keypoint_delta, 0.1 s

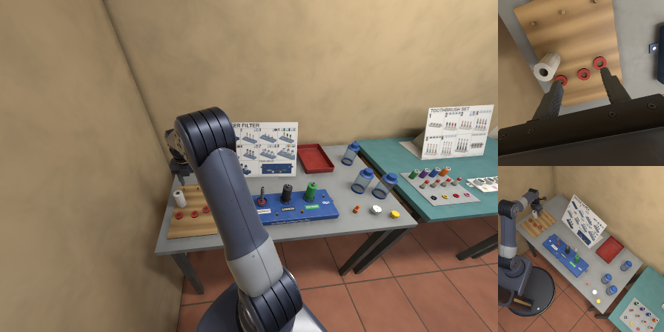R -249 574 533, 0 100 0, 99 0 11, 58. Base. Camera 731, 0 67 74, 100 0 0

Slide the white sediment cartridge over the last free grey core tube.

R453518500500500499500500499 B500500500
